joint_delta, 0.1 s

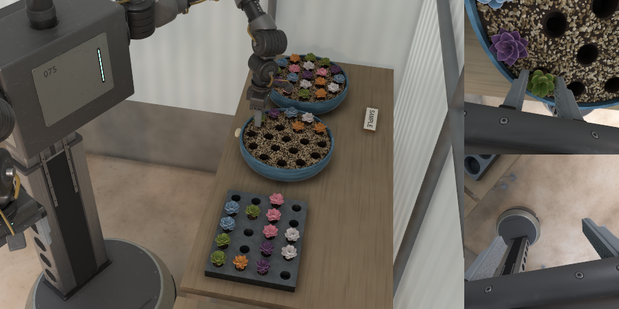R joints -28 142 36 97 -77 43 131, 481 -411 485, 0 0 -100, 0 -100 0, 110. L joints 84 89 -117 113 -60 -12 134, 288 553 82, 0 0 -100, 39 -92 0, 36. Torso joints 820. Base. Camera 1128 -640 1289, -45 57 -69, 77 64 2

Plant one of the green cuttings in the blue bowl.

L500500500499500500499510 B500500500
